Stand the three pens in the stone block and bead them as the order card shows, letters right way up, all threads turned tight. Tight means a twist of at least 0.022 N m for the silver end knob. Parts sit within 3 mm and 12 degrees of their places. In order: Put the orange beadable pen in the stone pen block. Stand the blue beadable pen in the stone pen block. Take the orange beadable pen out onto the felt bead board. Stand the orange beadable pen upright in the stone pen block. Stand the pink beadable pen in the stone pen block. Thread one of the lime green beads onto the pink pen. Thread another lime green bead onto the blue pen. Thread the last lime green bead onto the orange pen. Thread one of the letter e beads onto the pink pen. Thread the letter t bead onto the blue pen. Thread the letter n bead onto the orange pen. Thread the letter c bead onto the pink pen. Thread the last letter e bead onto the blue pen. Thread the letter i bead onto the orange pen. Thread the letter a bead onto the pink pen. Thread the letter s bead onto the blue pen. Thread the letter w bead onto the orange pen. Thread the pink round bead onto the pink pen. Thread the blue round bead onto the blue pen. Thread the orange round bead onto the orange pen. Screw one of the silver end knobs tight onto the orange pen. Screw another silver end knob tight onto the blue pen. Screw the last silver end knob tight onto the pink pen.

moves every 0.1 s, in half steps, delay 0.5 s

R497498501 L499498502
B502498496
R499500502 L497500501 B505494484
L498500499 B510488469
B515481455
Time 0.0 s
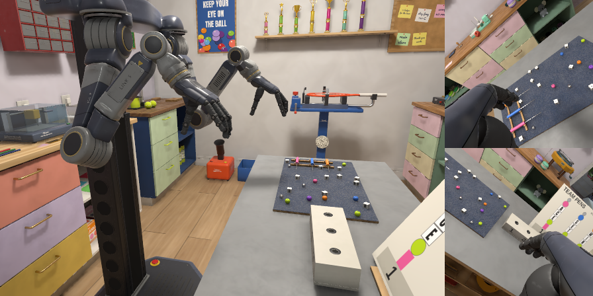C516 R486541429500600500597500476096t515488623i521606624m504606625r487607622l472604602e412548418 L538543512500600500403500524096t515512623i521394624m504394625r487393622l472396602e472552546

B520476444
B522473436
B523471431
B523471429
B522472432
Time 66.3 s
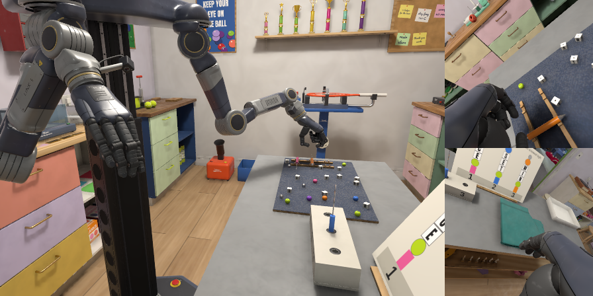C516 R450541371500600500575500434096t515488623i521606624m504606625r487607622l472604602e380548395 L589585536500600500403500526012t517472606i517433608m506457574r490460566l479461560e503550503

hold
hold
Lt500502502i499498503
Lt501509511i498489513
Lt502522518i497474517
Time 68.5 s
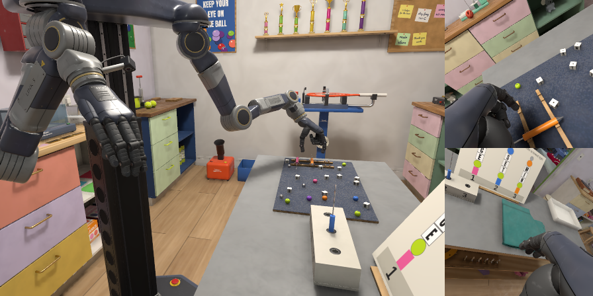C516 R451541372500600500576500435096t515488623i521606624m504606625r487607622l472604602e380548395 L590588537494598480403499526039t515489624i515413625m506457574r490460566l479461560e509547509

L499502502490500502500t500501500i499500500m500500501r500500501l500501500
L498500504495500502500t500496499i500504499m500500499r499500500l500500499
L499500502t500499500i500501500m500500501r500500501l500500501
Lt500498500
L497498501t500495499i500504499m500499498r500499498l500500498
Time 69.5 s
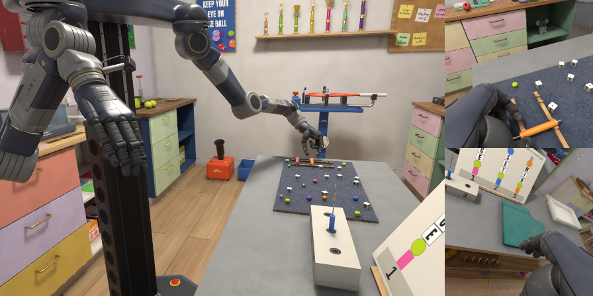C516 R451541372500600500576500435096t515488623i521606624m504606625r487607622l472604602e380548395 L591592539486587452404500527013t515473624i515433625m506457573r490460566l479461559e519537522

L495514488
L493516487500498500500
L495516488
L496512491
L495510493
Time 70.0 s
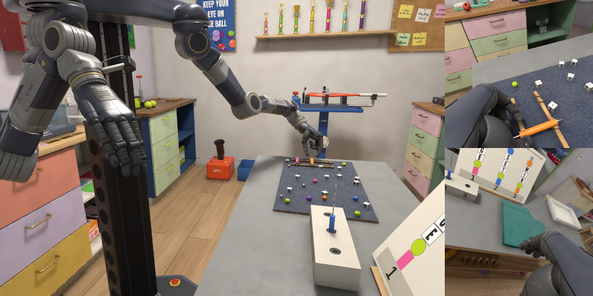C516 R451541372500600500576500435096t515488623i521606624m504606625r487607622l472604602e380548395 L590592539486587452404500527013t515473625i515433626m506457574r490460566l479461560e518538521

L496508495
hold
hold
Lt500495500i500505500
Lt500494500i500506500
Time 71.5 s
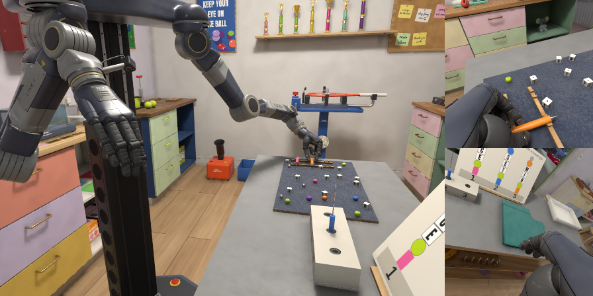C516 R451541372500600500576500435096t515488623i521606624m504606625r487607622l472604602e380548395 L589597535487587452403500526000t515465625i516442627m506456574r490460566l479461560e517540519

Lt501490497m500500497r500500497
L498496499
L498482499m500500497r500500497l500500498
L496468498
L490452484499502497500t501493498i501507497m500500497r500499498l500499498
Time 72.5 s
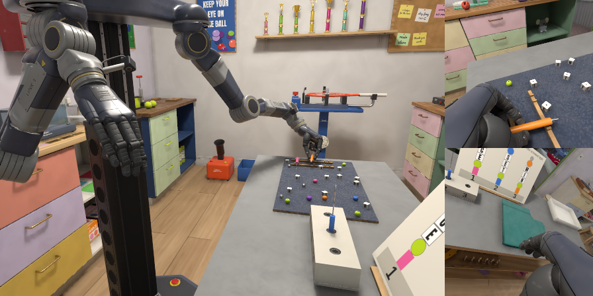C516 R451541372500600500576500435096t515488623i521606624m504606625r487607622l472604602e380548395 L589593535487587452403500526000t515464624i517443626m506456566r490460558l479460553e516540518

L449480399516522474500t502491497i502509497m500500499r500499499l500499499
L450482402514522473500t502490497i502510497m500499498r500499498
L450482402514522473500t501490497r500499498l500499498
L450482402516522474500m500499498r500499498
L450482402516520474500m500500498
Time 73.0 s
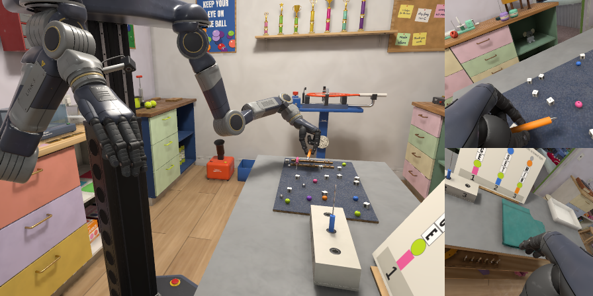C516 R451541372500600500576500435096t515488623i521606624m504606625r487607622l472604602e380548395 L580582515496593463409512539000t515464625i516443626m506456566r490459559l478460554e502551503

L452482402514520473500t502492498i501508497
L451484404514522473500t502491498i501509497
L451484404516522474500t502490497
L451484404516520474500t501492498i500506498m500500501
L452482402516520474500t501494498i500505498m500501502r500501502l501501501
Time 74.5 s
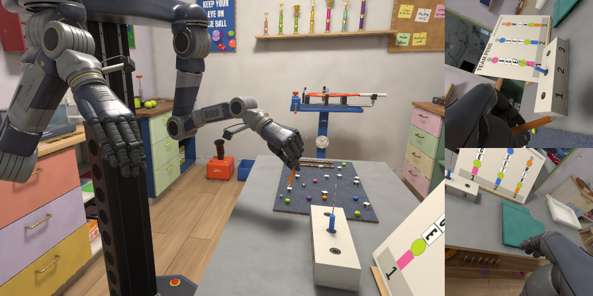C516 R451541372500600500576500435096t515488623i521606624m504606625r487607622l472604602e380548395 L546569433554584494468527591000t515464624i516443626m507456567r490458560l479460554e458555512

L518500401516522474500i501508498r500500499l500500499
L521500403515520476500t501491497i501509497m500499499r500499498l500499498
L520502409514518478500t501490497i502510497m500499498
L518504419513518480500m500500497r500499498l500499498
L515508438510514485500m500499497r500499498
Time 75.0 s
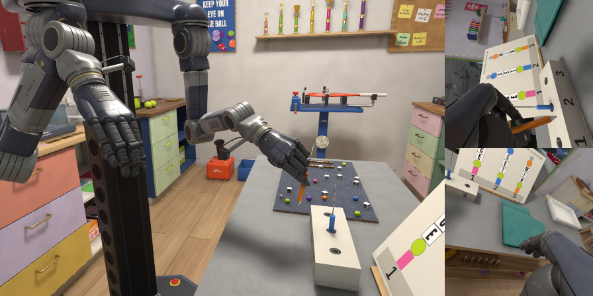C516 R451541372500600500576500435096t515488623i521606624m504606625r487607622l472604602e380548395 L545567403572569493493518598000t515464624i516443626m507456567r490458560l479460554e475557501

L509514453506510489500
L505516473503506495500
L499514488
L500508496
L500506500
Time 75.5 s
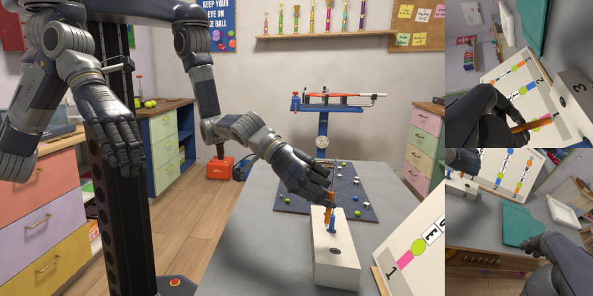C516 R451542372500600500576500435096t515488623i521606624m504606625r487607622l472604602e380548395 L551567377584553488512503599000t515464624i516443626m507456564r490457557l478458552e490553484

L501502503
hold
hold
hold
hold
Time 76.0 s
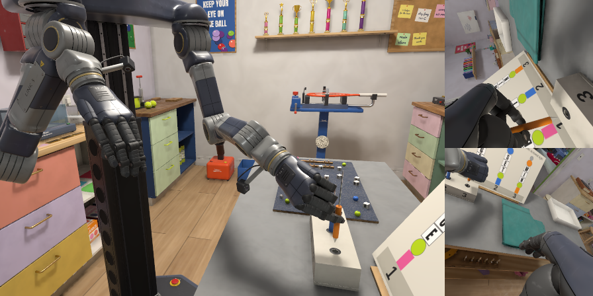C516 R451541372500600500576500435096t515488623i521606624m504606625r487607622l472604602e380548396 L552571371586550487516500599000t515464624i517443626m507455563r490457556l478458551e493550478

hold
L500498504
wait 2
L501498503
hold
L501500503498500499500
L501504503493500501500
L501510503488500501500
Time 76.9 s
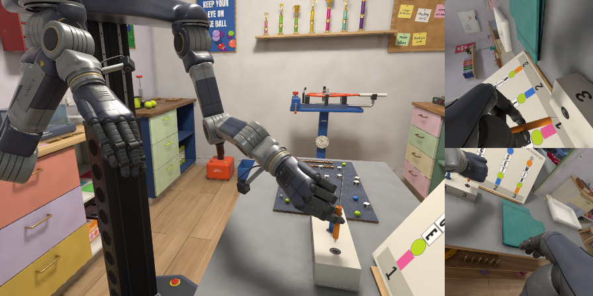C516 R451541372500600500576500435096t515488623i521606624m504606625r487607622l472604602e380548396 L552571372585550486516500599000t515464624i517443626m507455563r490457556l478458551e493550478

L501518503491500500500
L498528504
L498532504497500501500
L499534502
L499532502
L499528502500500500500t502490498
L499524502
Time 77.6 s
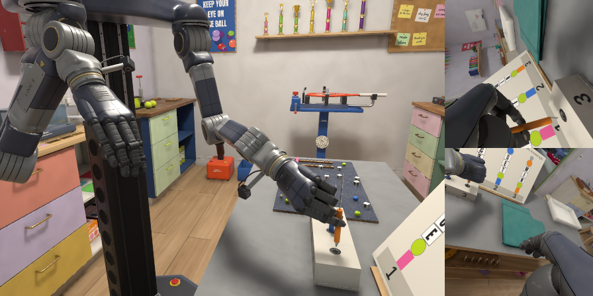C516 R451541372500600500576500435096t515488623i521606624m504606625r487607622l472604602e380548396 L552573371585550484516506599000t515464624i517443626m507455563r490457556l478458551e491551480

L499518502
L499512502
L499506502
L501502503
hold
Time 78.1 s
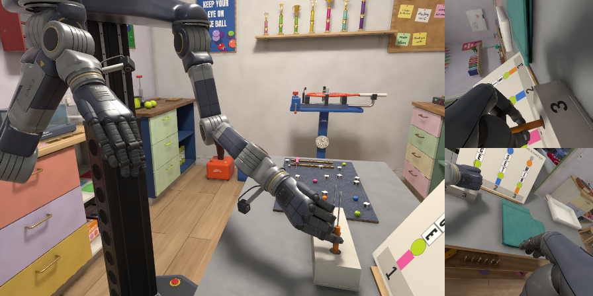C516 R451541372500600500576500435096t515488623i521606624m504606625r487607622l472604602e380548395 L552583372585550483515507599000t515464625i517443626m507455563r490457556l478458551e490551480

hold
Lt501495498i500505498
Lt500501500i500501500
L499500502t500501500i500498500
Lt500502500i500497500
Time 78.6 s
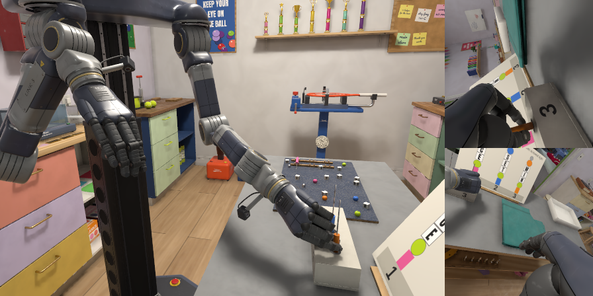C516 R451541372500600500576500435096t515488623i521606624m504606625r487607622l472604602e380548396 L552586371585550483516507599000t515464625i517443626m507455563r490457556l478458551e489551479

Lt500503500i500496500
Lt500507500i499493500m500500502r500501502l500501501
Lt500507500i499493500m500502507l500502504
Lt500504499m500501504r500503504l500501503
Lm500501506r500503504l501501506
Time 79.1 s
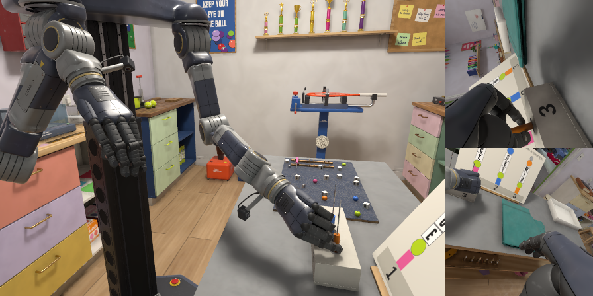C516 R451541372500600500576500435096t515488623i521606624m504606625r487607622l472604602e380548396 L552586371585550483516507599003t515466625i516442626m507455563r490457556l478458551e489551479

Lm500500505r500502504l501501504
Lm500500505l501501504
Li500501499r500500502
Lr500500502
hold
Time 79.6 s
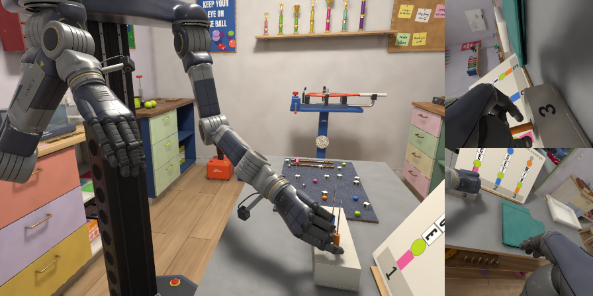C516 R451541372500600500576500435096t515488623i521606624m504606625r487607622l472604602e380548395 L552586371585550483516507599013t515473625i515433626m507456568r490459560l478460555e489551479

Lr500499501
Lr500499501
L493494505
L480488508
L465480515
L450470526
L456470549499494502500
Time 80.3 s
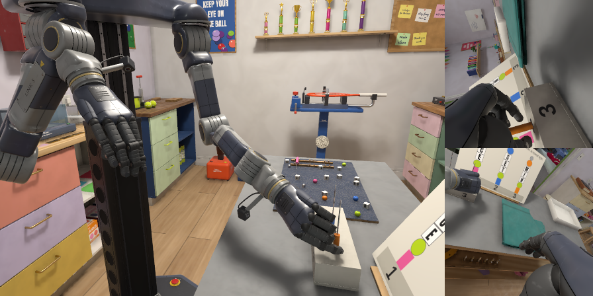C516 R451541372500600500576500435096t515488623i521606624m504606625r487607622l472604602e380548396 L552586371585550483516507599013t515473624i516434625m507456574r490460565l479461560e489551479

L480478577498482504500
L504488597499474506500
L518494604499470506500
L524498605497470505500
L526500606497470505500
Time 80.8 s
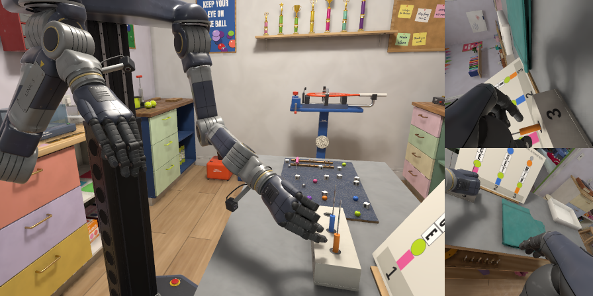C516 R451542372500600500576500435096t515488623i521606624m504606625r487607622l472604602e380548396 L543581376585550483515507599013t515473624i516434625m507456574r490460566l479461560e486553484

L524500605497472505500
L524500605499472506500
L525500603499470506500
L525500603497470505500
L523500602497472505500
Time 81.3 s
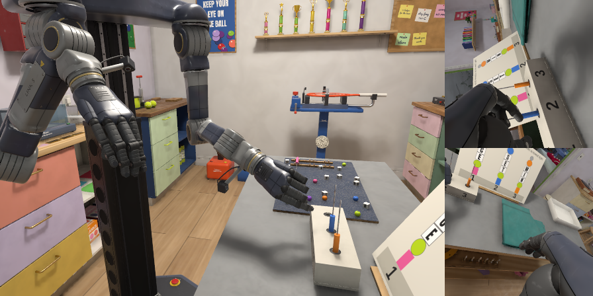C516 R451541372500600500576500435096t515488623i521606624m504606625r487607622l472604602e380548395 L545579403584555503491509599013t515473624i516434625m507456574r490460566l479461560e476557499

L522500604499472506500
L524500605499472506500
L523500602499472506500
L523500602499472506500
L525500603497472505500
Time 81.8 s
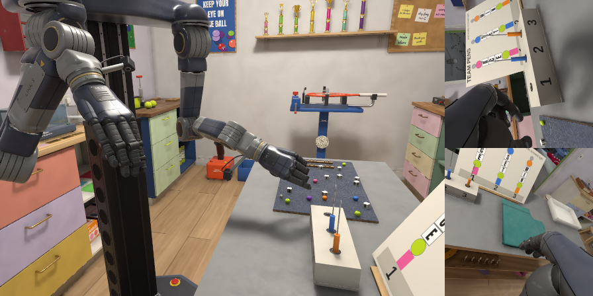C516 R451541372500600500576500435096t515488623i521606624m504606625r487607622l472604602e380548395 L552580432577560523464510593013t515473624i516434625m507456574r490460566l479461560e466556511

L525500603497472505500
L523500602499472506500
L522502604499472506500
L524502605497472505500
L525500603497472505500
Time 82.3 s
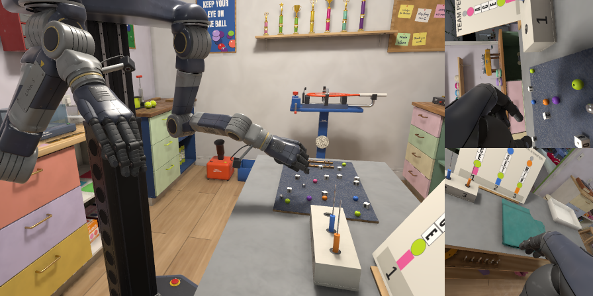C516 R451541372500600500576500435096t515488623i521606624m504606625r487607622l472604602e380548395 L558580461564565540441509580013t515473624i516434625m507456574r490460566l479461560e457554516

L525498603497472505500
L525500603499472506500
L522504604499472506500
L521512597497474505500
L520522587497476505500
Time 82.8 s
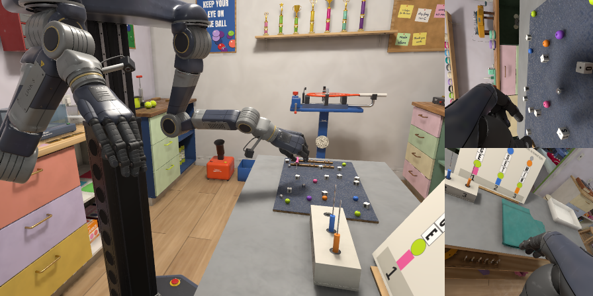C516 R451541372500600500576500435096t515488623i521606624m504606625r487607622l472604602e380548395 L564581490548569554421507561013t515473624i516434625m507456574r490460566l479461560e452553516

L516532569500480504500
L511538549500484504500
L505534530499488502500
L502524517500492500500
L501516507500494500500
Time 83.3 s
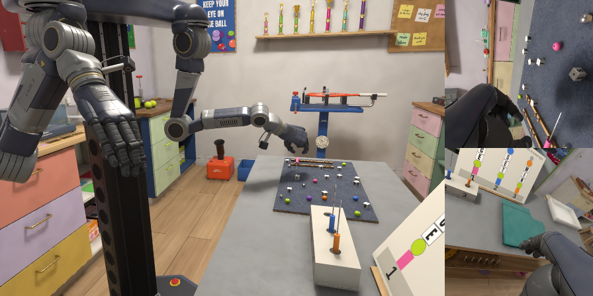C516 R451541372500600500576500435096t515488623i521606624m504606625r487607622l472604602e380548395 L570583517528573562408503539013t515473624i516434625m507456574r490460566l479461560e455555509

L500508504
L499504502
hold
hold
hold
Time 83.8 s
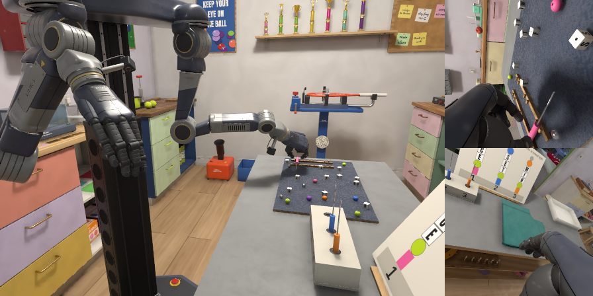C516 R451541372500600500576500435096t515488623i521606624m504606625r487607622l472604602e380548395 L572592527518574564404500527013t515473624i516434625m507456574r490460566l479461560e460556505

hold
hold
hold
L498500499
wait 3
L499502506
L499508511
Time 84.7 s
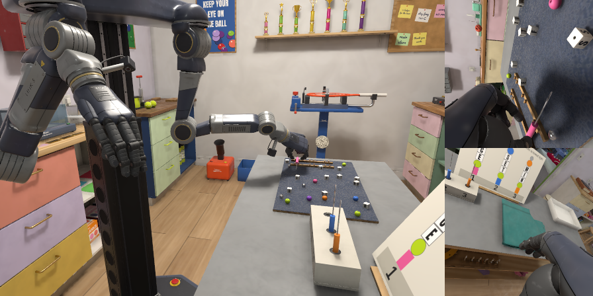C516 R451541372500600500576500435096t515488623i521606624m504606625r487607622l472604602e380548395 L572592528518574565404500527013t515473624i516434625m507456574r490460566l479461560e461556505

L502512514500498500500
L503514515
L504514513
L502512513
L501510512
L501506507
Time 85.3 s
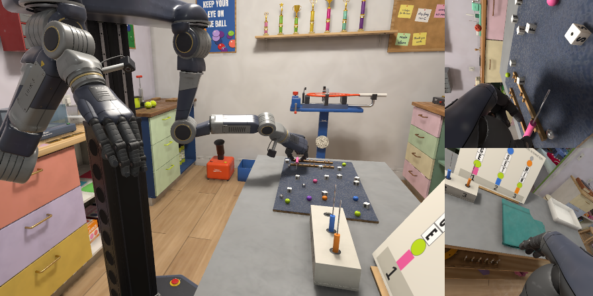C516 R451541372500600500576500435096t515488623i521606624m504606625r487607622l472604602e380548395 L572594529518574565404500526013t515473624i516434625m507456574r490460566l479461560e461556505

hold
hold
Lt500496500i500503500
hold
Lt500496500i500504500
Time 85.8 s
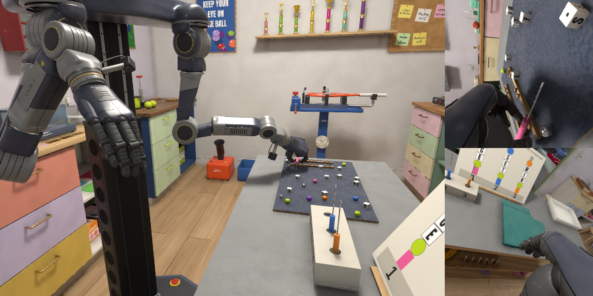C516 R451541372500600500576500435096t515488623i521606624m504606625r487607622l472604602e380548395 L573597532517574565403500526013t515473624i516434625m507456574r490460566l479461560e462556504

Lt500496500i500504500
Li500504500
Lt500496500i500504500
Lt500496500i500504500
Lt500496500i501504500
Lt500499499i500502499
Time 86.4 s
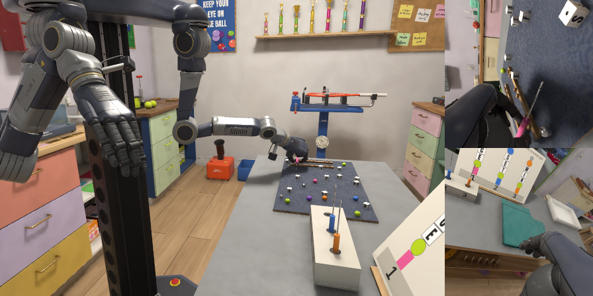C516 R451541372500600500576500435096t515488623i521606624m504606625r487607622l472604602e380548395 L573597532517574565403500526008t515469624i516437625m507456574r490460566l479461560e462556504

Lt501495498i501506498m500500499r500500499l500499499
Lt501492497i501508497m500500497r500500497l501500497
Ll501500497
Lm500500497r500500497
Lm500500497r500500497l500500497
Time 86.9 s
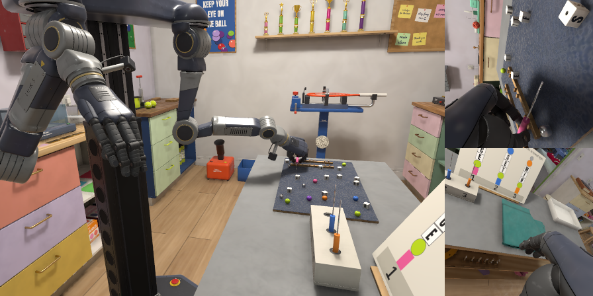C516 R451541372500600500576500435096t515488623i521606624m504606625r487607622l472604602e380548395 L573597532517574565403500526001t515465625i516442626m507456574r490460566l479461560e462556504

Lm500500497
L499496502m500500497r500500497l500500498
L499484502m500500497l500499498
L498468499m500500497r499499497l500499498
L497450485498500499500
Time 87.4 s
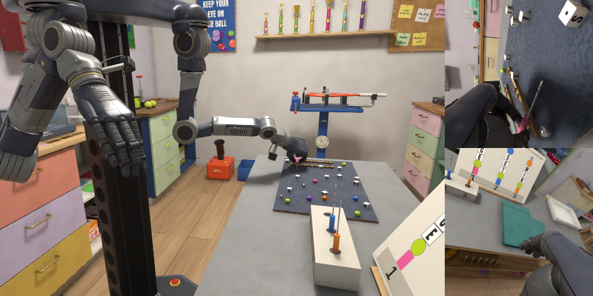C516 R451541372500600500576500435096t515488623i521606624m504606625r487607622l472604602e380548395 L573598532517574565403500526000t515464624i516443625m507456571r490460562l479461557e462556504

L494442463493498501500m500500497l500499498
L492448442481494501500
L492460424470492500500m500499498r500498499l500499499
L493468415464490499500
L492472412464490499500
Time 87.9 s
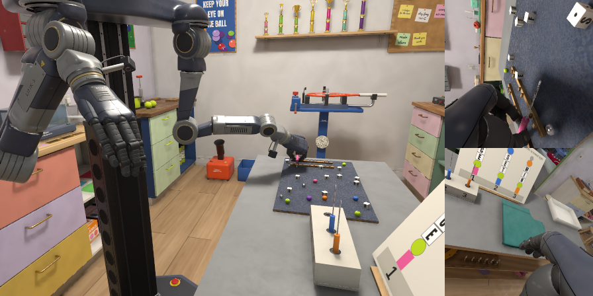C516 R451541372500600500576500435096t515488623i521606624m504606625r487607622l472604602e380548395 L573594532517574565403500526000t515464624i516443625m507456566r490460558l479460553e462556504

L492476412463490501500
L491476414462490500500
L491476414462490500500
L492476412463492501500
L490478411464492499500
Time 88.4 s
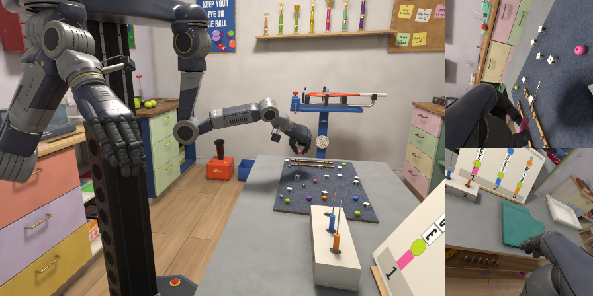C516 R451541372500600500576500435096t515488623i521606624m504606625r487607622l472604602e380548395 L571582514515586549402505520000t515464624i516443625m507455563r490458556l478459551e464557504

L489478413464490499500
L491478414462490500500
L491480414462490500500
L491482414464490499500
L490484411464492499500
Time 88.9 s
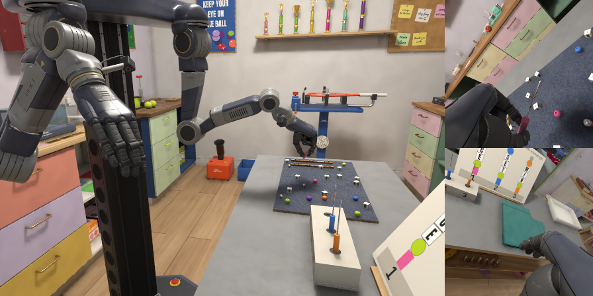C516 R451541372500600500576500435096t515488623i521606624m504606625r487607622l472604602e380548395 L569576488511598518401510508000t515464624i516443625m507455562r490457556l478459551e468557503

L490486411462492500500
L489486413462490500500
L489488413462490500500
L488492410464490499500
L490496411464490499500
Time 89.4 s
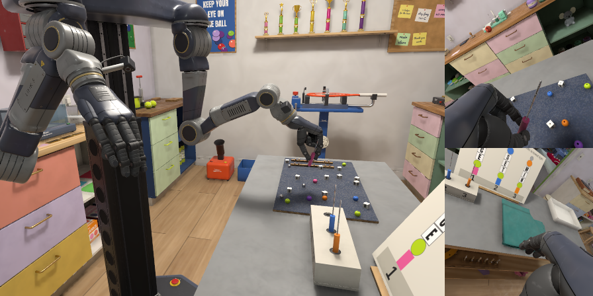C516 R451541372500600500576500435096t515488623i521606624m504606625r487607622l472604602e380548395 L567571462512598485401511495000t515464624i516443625m507455562r490457556l478459551e471557501

L489498413462490498500
L491500418464492499500
L491502427469492499500
L492508442477494501500
L493514453484496501500
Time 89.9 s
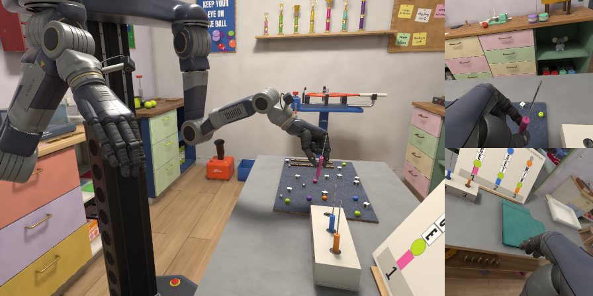C516 R451541372500600500576500435096t515488623i521606624m504606625r487607622l472604602e380548395 L564567436515587453402507482000t515464624i516443625m507455562r490457556l478459551e473557500

L495514470491498500500
L498514487
L499510497
L498504499
L500500500
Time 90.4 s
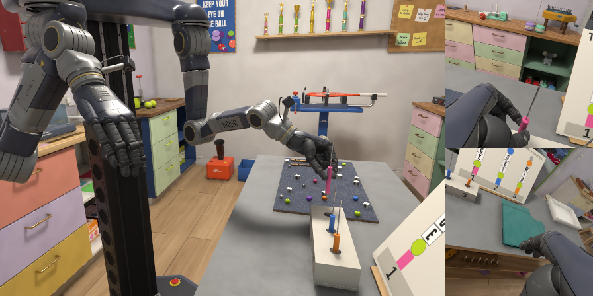C516 R451541372500600500576500435096t515488623i521606624m504606625r487607622l472604602e380548395 L562568414519570431404501474000t515464624i516443625m507455562r490457556l478459551e475557497

hold
hold
hold
hold
hold
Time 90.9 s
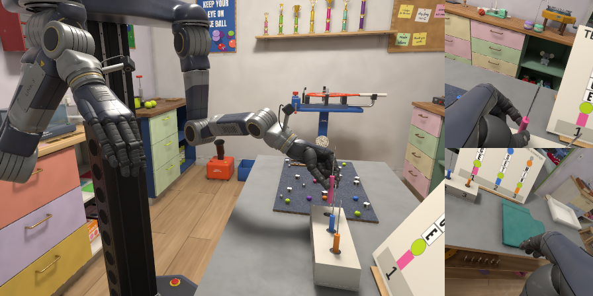C516 R451541372500600500576500435096t515488623i521606624m504606625r487607622l472604602e380548395 L562571409520567429404500473000t515464624i516443625m507455562r490457556l478459551e476557496

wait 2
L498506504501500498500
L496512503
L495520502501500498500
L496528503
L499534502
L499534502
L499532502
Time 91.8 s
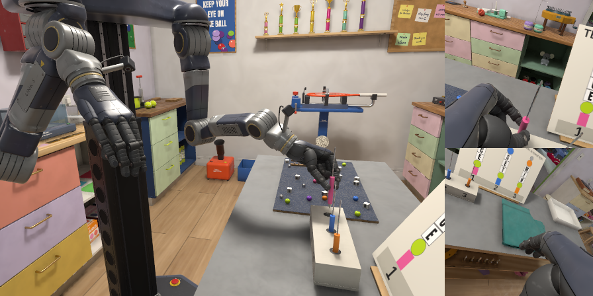C516 R451541372500600500576500435096t515488623i521606624m504606625r487607622l472604602e380548395 L562572409521567429404501473000t515464624i516443625m507455562r490457556l478459551e476557496

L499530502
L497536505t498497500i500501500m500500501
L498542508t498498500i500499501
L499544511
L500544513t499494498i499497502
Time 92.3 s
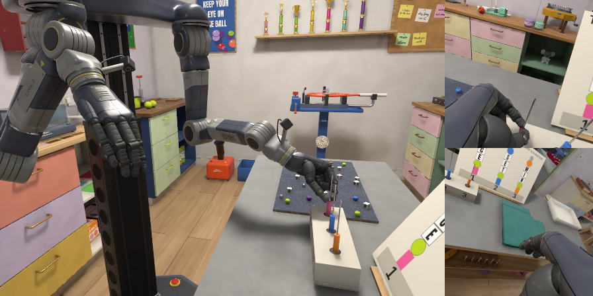C516 R451541372500600500576500435096t515488623i521606624m504606625r487607622l472604602e380548395 L562580409521567429404501473000t516461623i517446624m507455562r490457556l478459551e475557498

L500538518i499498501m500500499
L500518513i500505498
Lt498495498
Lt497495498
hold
